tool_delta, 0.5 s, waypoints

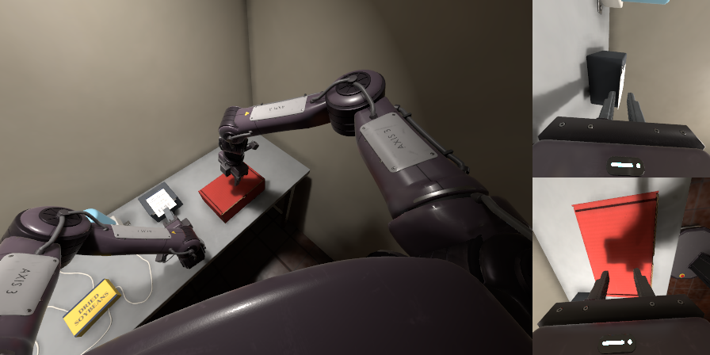R -133 589 423, -18 98 6, 70 17 -70, 44. L -375 657 307, -64 10 76, -8 -99 7, 21. Base. Camera 738, 0 81 59, 100 0 0

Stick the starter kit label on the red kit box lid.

R492428488507500499456 L500500518500500500500 B500500500
